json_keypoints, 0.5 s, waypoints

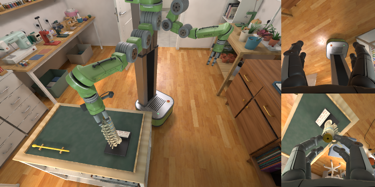R 227 -814 353, 0 1 -100, 95 -31 0, 28, tips 18 -22 147, 18 22 146, -18 22 146, -18 -22 146. L 469 195 240, 0 0 -100, 0 -100 0, 126, tips 18 74 147, 18 -74 147, -18 -74 147, -18 74 147. Base. Camera 612 -943 877, -46 51 -72, 78 63 -6
{"right": {"points": [226.9, -814.9, 473.1, 204.1, -806.6, 353.1, 249.8, -821.7, 353.0], "thumb": [18.2, -22.0, 146.9], "index": [18.4, 22.2, 146.3], "middle": [-18.4, 21.5, 146.4], "ring": [-18.4, -21.8, 146.3]}, "left": {"points": [468.6, 194.5, 360.1, 468.5, 121.6, 239.9, 468.6, 267.7, 240.2], "thumb": [18.4, 74.0, 146.6], "index": [18.4, -74.1, 146.5], "middle": [-18.4, -74.1, 146.5], "ring": [-18.4, 74.1, 146.5]}, "base": [0.0, 0.0, 0.000]}

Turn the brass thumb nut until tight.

{"right": {"points": [245.4, -809.9, 472.9, 228.3, -827.0, 352.8, 262.3, -792.5, 352.9], "thumb": [18.1, -22.0, 146.1], "index": [18.4, 22.8, 146.4], "middle": [-18.4, 21.4, 146.3], "ring": [-18.4, -22.2, 146.4]}, "left": {"points": [469.3, 194.6, 359.5, 469.1, 121.6, 239.5, 469.2, 267.7, 239.6]}, "base": [-0.1, -0.2, 0.000]}
